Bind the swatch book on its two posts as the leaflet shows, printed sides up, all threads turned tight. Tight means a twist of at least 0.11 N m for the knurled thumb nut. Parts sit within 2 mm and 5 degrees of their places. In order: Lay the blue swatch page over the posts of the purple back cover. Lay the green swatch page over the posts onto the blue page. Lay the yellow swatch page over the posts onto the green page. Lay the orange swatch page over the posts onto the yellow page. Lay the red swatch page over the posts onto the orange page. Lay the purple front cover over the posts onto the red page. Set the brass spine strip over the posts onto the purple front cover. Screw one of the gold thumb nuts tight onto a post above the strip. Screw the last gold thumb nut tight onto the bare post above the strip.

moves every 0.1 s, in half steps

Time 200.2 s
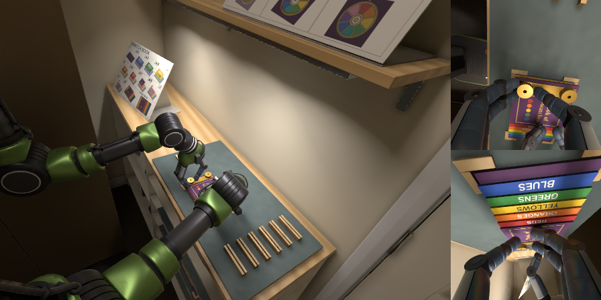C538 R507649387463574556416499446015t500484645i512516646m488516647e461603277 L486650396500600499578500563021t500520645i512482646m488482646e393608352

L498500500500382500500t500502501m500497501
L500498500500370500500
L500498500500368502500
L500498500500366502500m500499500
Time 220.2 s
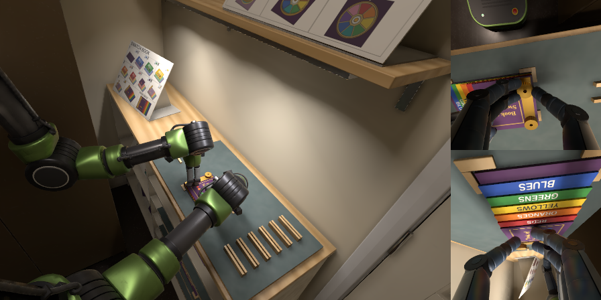C538 R508649387464574556416499446015t500484645i512516647m488516647e461603277 L486650396500600500472500596015t500517644i512485646m488485646e408606356

L500498498500560500500t500479490i500515494m500516493
L500498498502560500500t500480491
L500498498502560500500i500514495m500515494
L498498498502558498500
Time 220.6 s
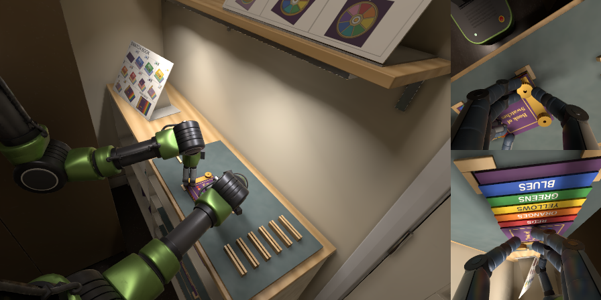C538 R508649387463574556416499446016t500484645i512516647m488516647e461603277 L486650396500600500508500600014t500517644i512485646m488486646e402607354

L498498498500558498500
Ri500502501 L500498498500558498500
L500498498500560500500
L500498498502560500500
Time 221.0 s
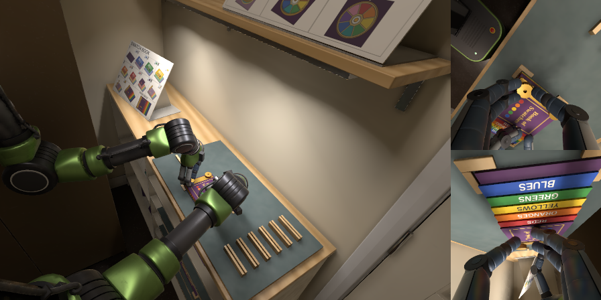C538 R508649387463574556416499446016t500484645i512516647m488516647e461603277 L486650396500600500542500591014t500517644i512485646m488486646e397607353

L500498498502560498500
L498498498500558498500
L498498498500558498500
L500498498500556500500
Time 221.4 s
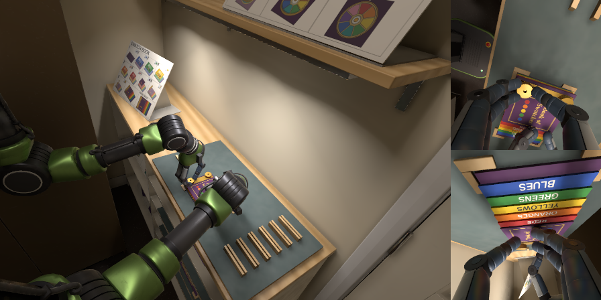C538 R508649387464574556416499446016t500484645i512516647m488516647e461603277 L486650396500600500571500570014t500517644i512485646m488486646e394608352

L500498498500540500500t500481492i500513494m500514494
Ri500501500
L498498500500506498500
hold
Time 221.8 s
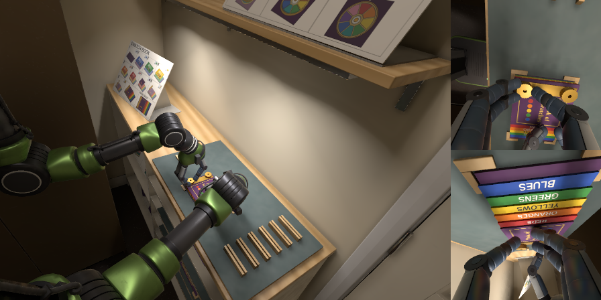C538 R508649387464574556416499446016t500484645i512516646m488516647e461603277 L486650396500600500582500557015t500517644i512485646m488486646e393608352

hold
Ri500501501 Lt500485494i500511496m500512496
Lt500495498i500504499m500504499
L498496498t500501500i500499500m500499500
L498496498500494500500t500502500i500498500m500498500
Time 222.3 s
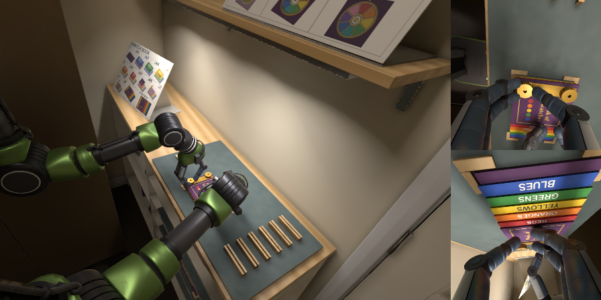C538 R508649387464574556416499446016t500484645i512516646m488516647e461603277 L486650396501600500582500557018t500518645i512483646m488484646e393608352

L498498498500456500500t500503500i500497500m500497500
L498498498500414502500
Ri500501502 L500498498500382502500
L500498500500370500500
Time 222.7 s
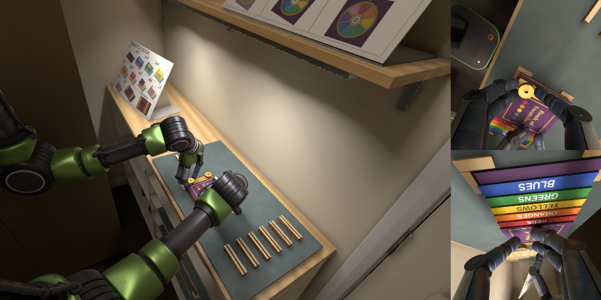C538 R507649387464574556416499446015t500484645i512516646m488516647e461603277 L485650396500600499553501585023t500521645i512481646m488482646e396607353

L502498500502368500500
L500498500502368500500
L500498500500368502500
L498498500500374502500i500499500m500498500
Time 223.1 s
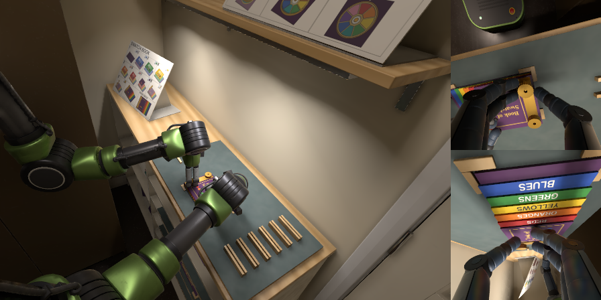C538 R508649387464574556416499446015t500484645i512516647m488516647e461603277 L486649396501600500476500597023t500521645i512481646m488482646e407606355

L498498500500412502500i500498500
L498498498498454502500t500501501m500497500
hold
hold
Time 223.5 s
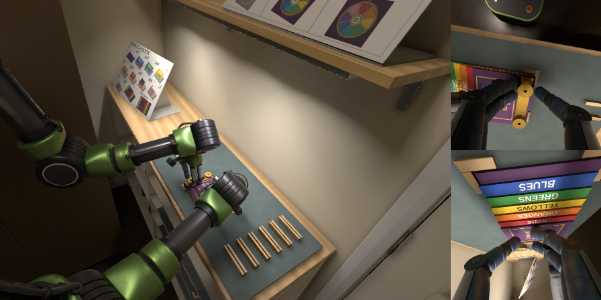C538 R508649387463574556416499446016t500484645i512516647m488516647e461603277 L485649396501600500440500580026t500522645i512479646m488479647e413604358

L500500500t500501500
Ri500502500 Li500499501
L500502502496502497500
L498502502493502493500
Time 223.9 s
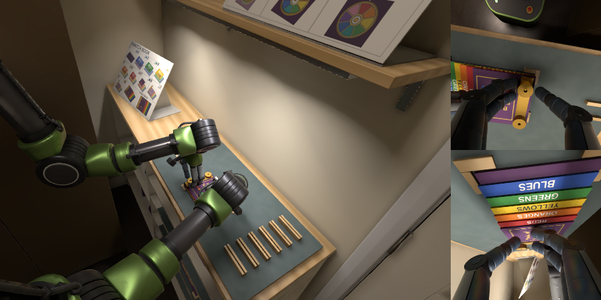C538 R508649387463574556416499446016t500484645i512516646m488516647e461603277 L486650396501600498440502580027t500523645i512478647m488478647e414604358

L498502502t500495500i500505500m500505500
Li500506500
Li500506500m500505500
Lt500495500i500505500m500505500
Lt500492497i500507497m500506498
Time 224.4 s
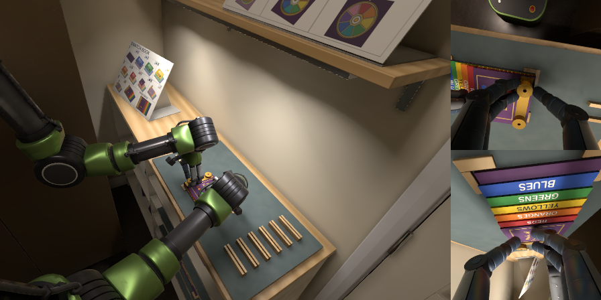C538 R508649387464574556416499446016t500484645i512516646m488516647e461603277 L486650396503600496441505580018t500518646i512483647m488484647e413605358

Lt500485494i500512495m500510496
Ri500501502 Lt500485493i500512494m500511495
Li500513495
L498498498500508500500t500486495m500510497
L500498498500520500500
L500498498500528500500t500485494m500511496
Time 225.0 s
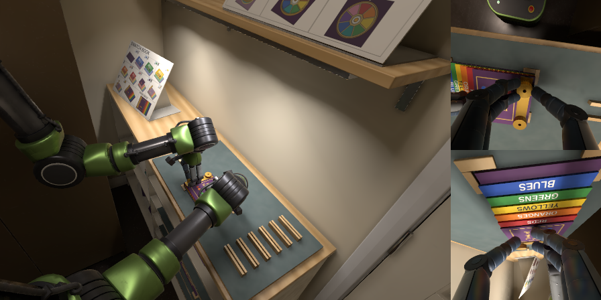C538 R508649387464574556416499446016t500484645i512516647m488516647e461603277 L486650396503600496444505583015t500516645i512484646m488485646e412605358

L500498500500526500500
L498498500500520500500t500482492i500515494m500512495
L498498498500516500500t500481492i500517494m500513495
L498498498500514500500t500481491m500514494
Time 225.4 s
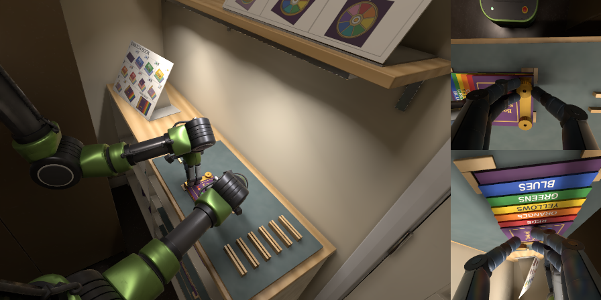C538 R508649387463574556416499446015t500484645i512516647m488516647e461603277 L486650396502600496456505590015t500516645i512484646m488485646e410605357

L500498498500514500500
L500498498500518500500
L500498498500528500500
Ri500501500 L500498500500536500500
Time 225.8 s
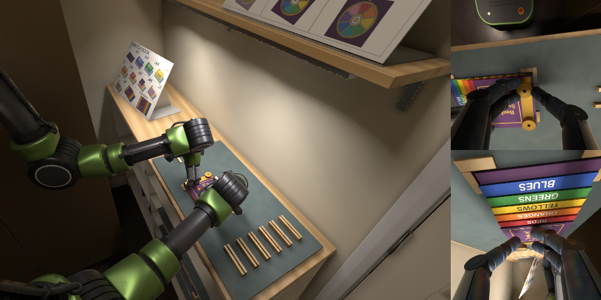C538 R508649387463574556416499446016t500484645i512516647m488516647e461603277 L486650396502600495464505593015t500516644i512484647m488486646e409605357

L500498500500542500500
L500498498500542500500
L498498498502542498500
L498498498502534498500
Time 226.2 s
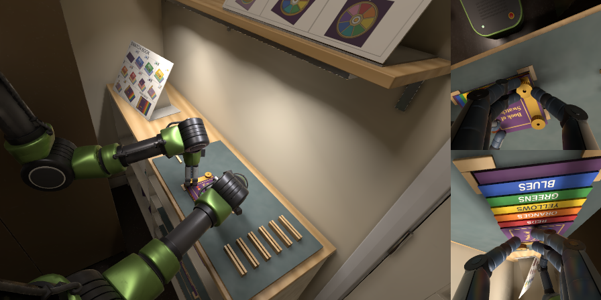C538 R508649387463574556416499446016t500484645i512516646m488516647e461603277 L486650396500600495490505599015t500516644i512484647m488486646e406606356

hold
Ri500501501 L498498500500508500500
hold
Lt500482492i500517493m500513495
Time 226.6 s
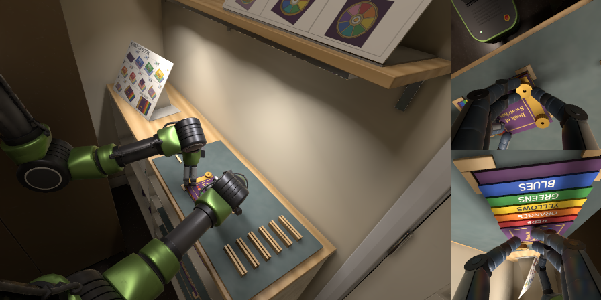C538 R508649387463574556416499446016t500484645i512516646m488516647e461603277 L486650396500600495499505600015t500516644i512484647m488485646e404606355

hold
Lt500491497i500509497m500507498
Lt500500499i500501500m500501500
L498498498t500502500i500499500m500499500
L498498498500502500500t500503500i500498500m500497500
L498498498500484500500t500503500i500497500m500497500
L498498498500450500500
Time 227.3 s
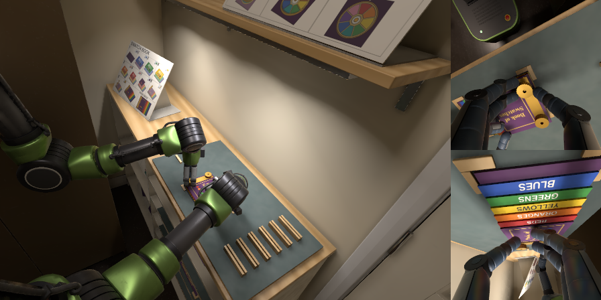C538 R508649387464574556416499446016t500484645i512516646m488516647e461603277 L486650396500600495497505600021t500519645i512481647m488482647e405606355

Ri500501502 L498498498500418500500t500501500m500498500
L498498498500402500500i500498499m500498499
L500498498500416500500t500501501m500498500
Ri500502501 L498498500500450502500m500498500
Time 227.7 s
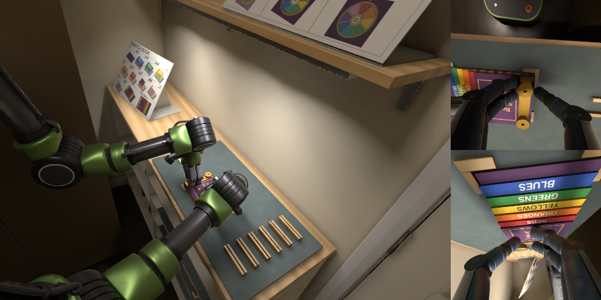C538 R508649387463574556416499446015t500484645i512516647m488516647e461603277 L486650396504600496445505583025t500521645i512479646m488480646e411605357

Lt500502500
Lt500501500
hold
L500500498500500500500
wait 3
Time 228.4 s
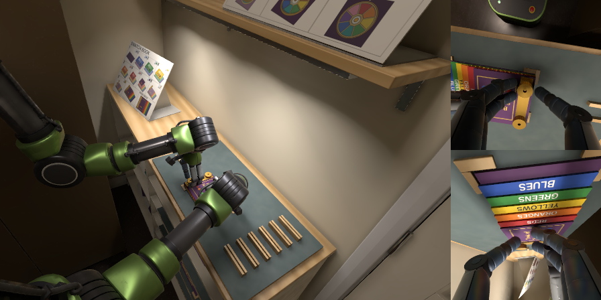C538 R508649387464574556416499446016t500484645i512516647m488516647e461603277 L485650396503600496441505581027t500522645i512478646m488479646e413605358

hold
Lt500496500i500504500m500504500
hold
Lt500496500i500504500m500505500
Lt500496500i500504500m500505500
Lt500501500i500504500
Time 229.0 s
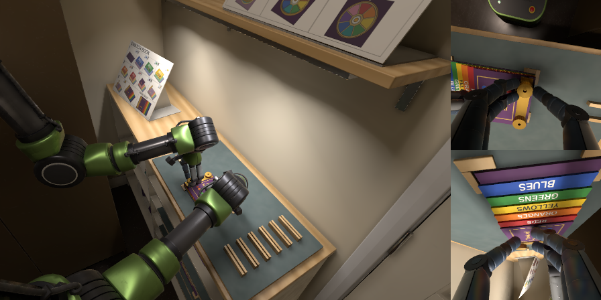C538 R508649387464574556416499446016t500484645i512516647m488516647e461603277 L485650396503600496441505581018t500518646i512483646m488483647e413605358

Lt500499500i500500501m500501500
Lt500490496i500506498m500507497
Lt500480491i500513494m500514494
L498500500500502500500t500476488i500517492m500518492
L500500500500514500500t500479490i500516493m500517493
L500498500500528500500t500479490i500516493m500518492
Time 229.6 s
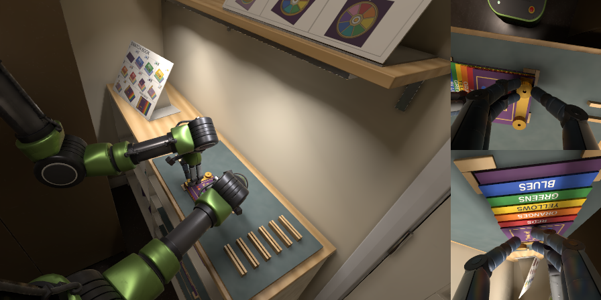C538 R508649387464574556416499446016t500484645i512516647m488516647e461603277 L485650396503600496442505581014t500516644i512484646m488485646e412605358

L500498498500538500500t500481491i500515494m500516493
Ri500502500 L500498498500540500500t500483493i500513495m500514494
L500498498500542500500t500481492i500515494m500516494
L500498500500540498500t500478490i500517493m500518493
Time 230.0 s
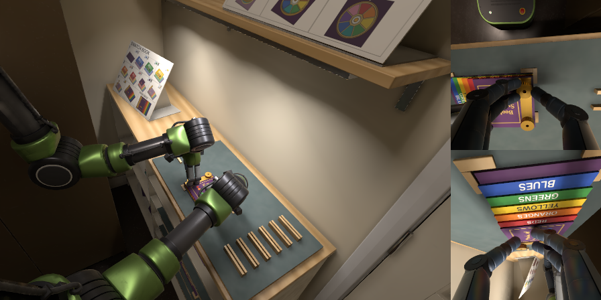C538 R508649387464574556416499446016t500484645i512516646m488516647e461603277 L485650396502600495463505593014t500516644i512485646m488485646e409605357

L500498500502534498500t500477489m500519492
Ri500501501 L500498498502524498500i500517493
L500498498502518500500t500478490
Ri500501502 L500498498500514500500t500479490m500519492
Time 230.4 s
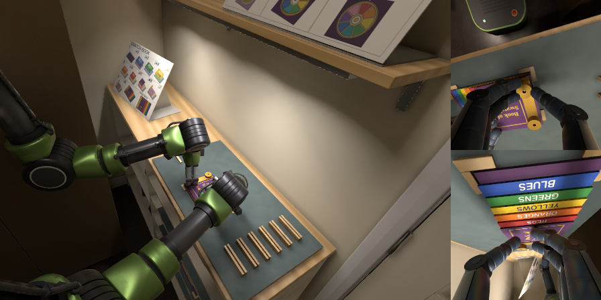C538 R508649387464574556416499446016t500484645i512516646m488516647e461603277 L485650396502600495478505597014t500516644i512485646m488485646e407606356

L500498498500514500500
L500498498500514500500
L500498498500514500500
L500498498500516500500
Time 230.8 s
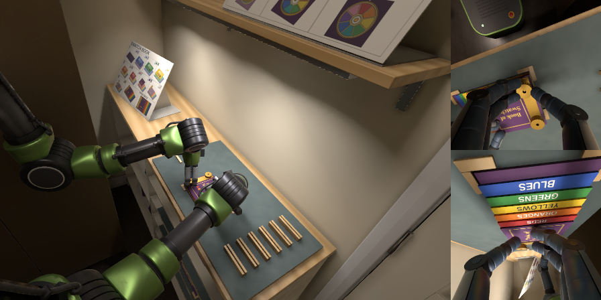C538 R508649387464574556416499446015t500484645i512516647m488516647e461603277 L486650396501600495486505599014t500516644i512485646m488485646e406606356

L500498498500516500500
L500498498500516500500
Ri500502501 L500498498500514500500
L500498498500514500500
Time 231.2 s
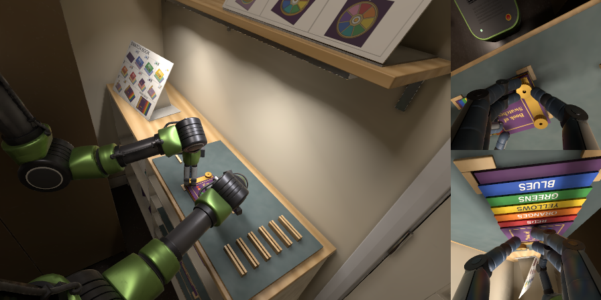C538 R508649387464574556416499446015t500484645i512516647m488516647e461603277 L486650396500600495496505600014t500516644i512485646m488485646e405606355

Lt500480491i500516493m500518492
hold
R500498498 L500498498500500500500
hold
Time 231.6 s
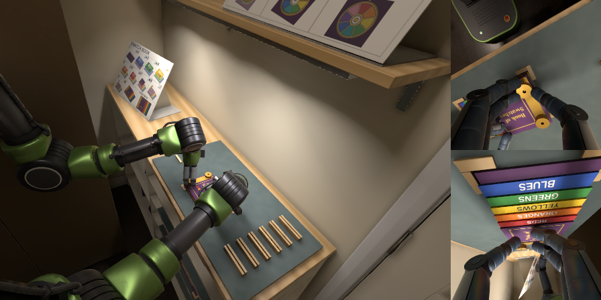C538 R508649387464574556416499446016t500484645i512516647m488516647e461603277 L486650396500600495499505600014t500516644i512485646m488485646e404606355

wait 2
L498498498
Lt500485494i500512496m500514495
R498504498 Lt500495498i500504498m500505498
R498506498 Lt500501500i500499500m500499500
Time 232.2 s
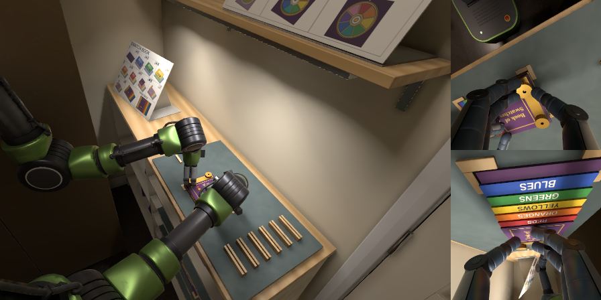C538 R508649387464574556416499446016t500484645i512516647m488516647e461603277 L486650396500600495499505600015t500516644i512485646m488485646e405606355

Lt500502500i500498500m500498500
R498506498 L498496498t500503500i500497500m500497500
L500482500t500503500i500496500m500496500
L500468500500498500500t500506500i500494500m500493500
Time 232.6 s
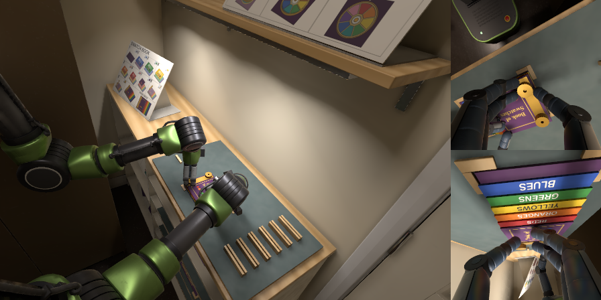C538 R508649387464574556416499446015t500484645i512516647m488516647e461603277 L486648396500600495499505600023t500520645i512481646m488481646e405606355

L504468503500492500500
L509480507500484500500t500503501m500497500
L520492512500472500500t500501501i500498501m500499500
L528496516500464500500
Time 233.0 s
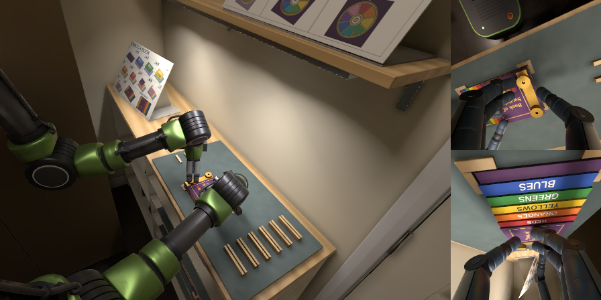C538 R508649387464574556416499446015t500484645i512516647m488516647e461603277 L488645398501600495488505599031t500525645i512477646m488476647e408606357

L533498518500456500500
L533498520500454500500
L533498520500454500500
L533498522502454500500
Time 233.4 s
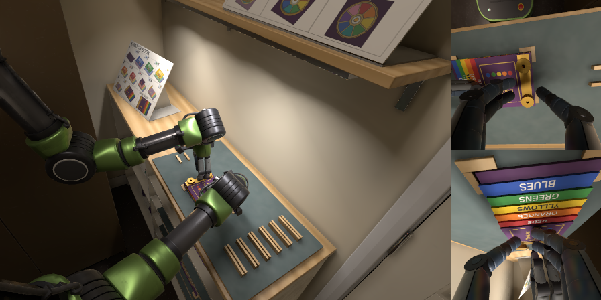C538 R508649387463574556416499446016t500484645i512516647m488516647e461603277 L494645401502600495461505592032t500525646i512476647m488476647e418603360

L533498522502454502500
L531498520500454502500
Ri500501501 L524498515500462500500
L518498512500472500500
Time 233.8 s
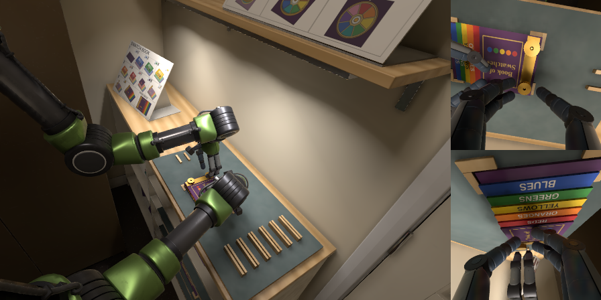C538 R508649387463574556416499446016t500484645i512516647m488516647e461603277 L499645405503600496439505579032t500525646i512476647m488476647e427599364

hold
L504498501500494500500
hold
hold
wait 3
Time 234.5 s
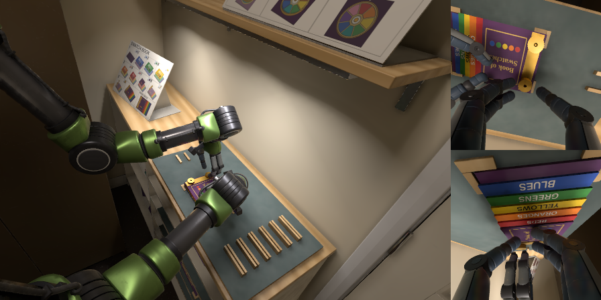C538 R508649387463574556416499446015t500484645i512516647m488516647e461603277 L500645405503600496435505576032t500525646i512476647m488476647e429598365

L500504500
L500510500t500499500i500501500
L500518500m500501500
L500522500
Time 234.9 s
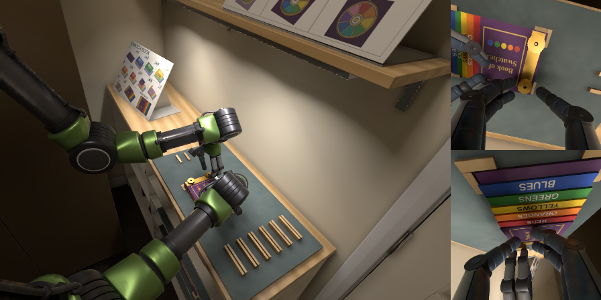C538 R508649387463574556416499446015t500484645i512516647m488516647e461603277 L500646406503600496435505576031t500524646i512477647m488476647e429598365

Ri500502501 L500520500
L500516500m500501500
hold
hold
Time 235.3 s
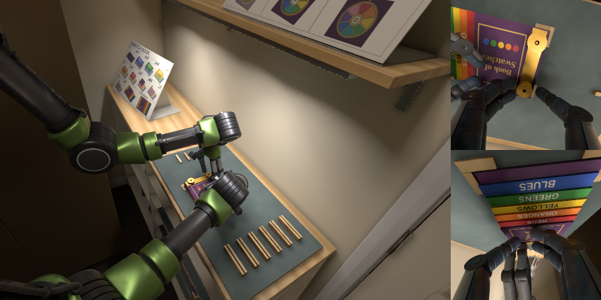C538 R508649387463574556416499446016t500484645i512516647m488516647e461603277 L500650406503600496435505576030t500524645i512477647m488477646e429598365

hold
Lt500499500i500501500
Lt500495499i500504499m500503499
Lt500497500i500504500m500503500
Lt500495500i500505500m500504500
Lt500496500i500504500m500504500
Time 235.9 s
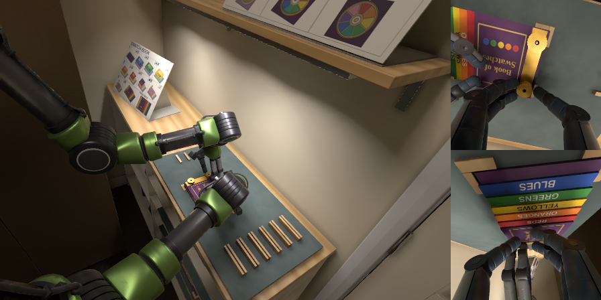C538 R508649387463574556416499446016t500484645i512516647m488516647e461603277 L500650406503600496435505576021t500519645i512481647m488481646e429598365

Lt500496500i500505500m500504500
Lt500496500i500502500m500504500
Lt500501500i500500499m500504500
Lt500491496i500508497m500506498
L500500498t500482492i500515494m500512495
hold
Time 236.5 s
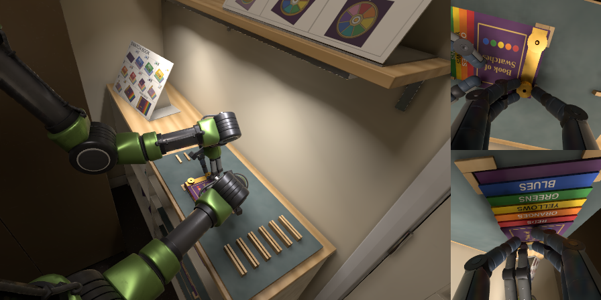C538 R508649387463574556416499446016t500484645i512516646m488516647e461603277 L500650406503600496435505576015t500516645i512484646m488484646e429598365

R498506498 L500498498500502500500t500485494i500513496
L500498498500516500500t500485494
L500498498500530500500
L500498498500542500500
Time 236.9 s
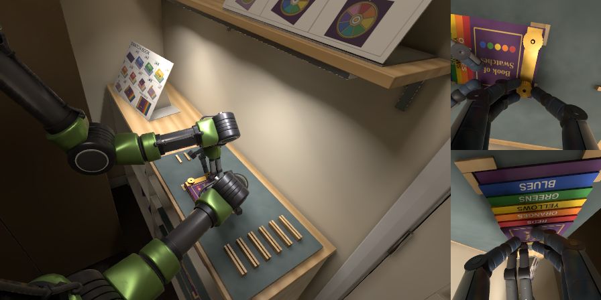C538 R508649387463574556416499446016t500484645i512516646m488516647e461603277 L501650406503600496441505581015t500516645i512484646m488485646e428598364

L500498498500544500500
L500498498500546498500t500482492i500515494m500512496
L500498498500544498500t500480491i500517493m500513495
L498498498500536500500i500518492
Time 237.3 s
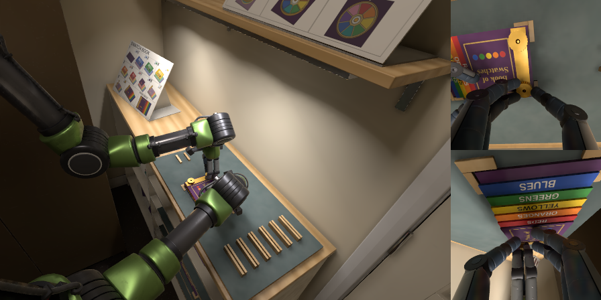C538 R508649387463574556416499446016t500484645i512516646m488516647e461603277 L501650406502600495467505594015t500516645i512484647m488485646e425600363

L500498498502528500500
L500498498502520500500i500517493
L500498498500518500500
L498498498500516500500
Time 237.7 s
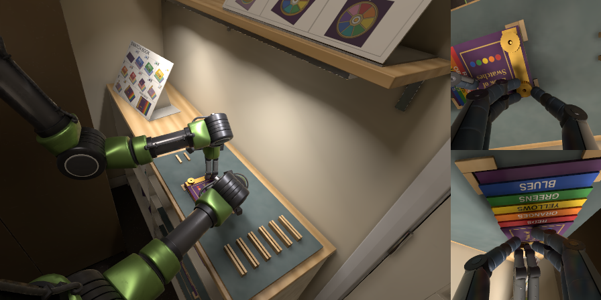C538 R508649387463574556416499446016t500484645i512516646m488516647e461603277 L501650406501600495480505598014t500516644i512484646m488486645e423601362

Ri500502502 L498498498500518500500
L498498498500526500500
L498498498500532500500
Ri500501501 L498498498500526500500t500481491m500510496
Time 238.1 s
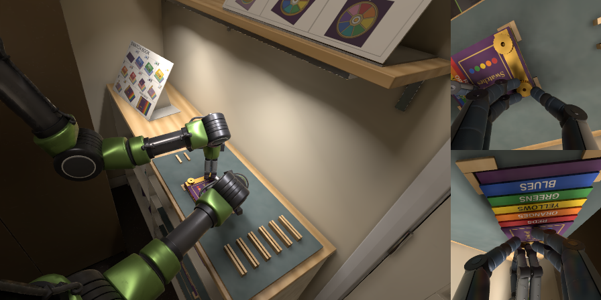C538 R508649387463574556416499446016t500484645i512516647m488516647e461603277 L501650406500600495495505600013t500515644i512483647m488488645e421602362

hold
L496498499500506500500
hold
hold
L498498498500500500500
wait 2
Lt500482492i500520492m500508497
